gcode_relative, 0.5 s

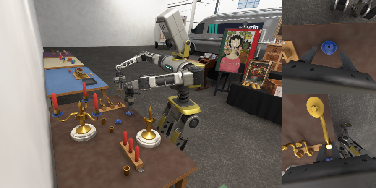R 380 -439 883, -7 28 -96, -97 -26 -1, 17. L 356 -155 808, 0 0 -100, 0 100 0, 76. Base. Camera 602 943 1418, -27 -88 -38, -96 28 4

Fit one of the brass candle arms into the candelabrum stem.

T1 G91 G1 X-1.4 Y-4.7 Z0.4 A0.2 B0.0 C0.0 S0.0
T2 G91 G1 X-0.2 Y0.7 Z-13.8
